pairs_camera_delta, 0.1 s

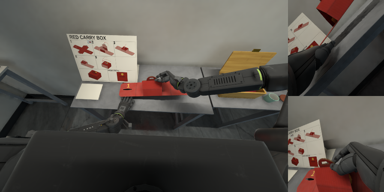R 71 -97 548, -86 15 49, 12 -86 49, 0, tips 14 33 103, 15 44 104, 6 38 53, -9 36 47, -19 35 43. L -106 78 668, 9 12 99, -22 97 -10, 25, tips 47 -87 63, 23 -120 81, 4 -129 86, -14 -121 82, -34 -104 70. Base. Camera 1376, 0 -47 -88

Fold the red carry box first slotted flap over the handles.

R: position x=+0 y=+6 z=+11 thumb thumb_x=+1 thumb_y=+9 thumb_z=-4 index index_x=+1 index_y=-10 index_z=-4 middle middle_x=+0 middle_y=+0 middle_z=+0 ring ring_x=+0 ring_y=+0 ring_z=+0 little little_x=+0 little_y=+0 little_z=+0 | L: position x=+0 y=+0 z=+0 grip=+1 thumb thumb_x=+0 thumb_y=+0 thumb_z=+0 index index_x=+0 index_y=+0 index_z=+1 middle middle_x=+0 middle_y=+0 middle_z=+0 ring ring_x=+0 ring_y=+0 ring_z=+0 little little_x=+0 little_y=+0 little_z=+0 | base forward=+0 left=+0 turn_left=+0.0
